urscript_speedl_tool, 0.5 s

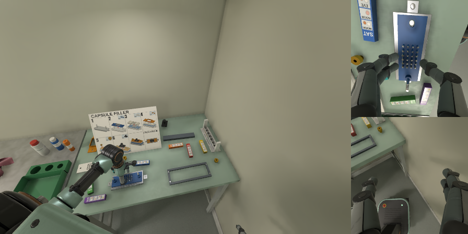R 313 661 71, 22 73 65, 95 0 -32, 126, tips 0 -75 146, 12 74 147, -12 74 147. L -281 762 341, -1 100 2, 21 3 -98, 42, tips 0 29 145, 12 -29 147, -12 -30 147. Base. Camera 823, 0 67 74, 100 0 0

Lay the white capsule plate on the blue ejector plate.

speedl(in_tool([0.000, 0.000, -0.001, 0.00, 0.00, 0.00]), a=5) # right
rq_move(0) # right
set_thumb([0.000, 0.000, 0.000]) # right
set_index([0.000, 0.000, 0.000]) # right
set_middle([0.000, 0.000, 0.000]) # right
speedl(in_tool([-0.105, -0.098, -0.101, 0.59, -0.15, -0.02]), a=5) # left
rq_move(97) # left
set_thumb([0.000, 0.021, -0.001]) # left
set_index([0.000, -0.018, 0.000]) # left
set_middle([0.000, -0.016, 0.000]) # left
set_base([0.000, 0.000, 0.000])
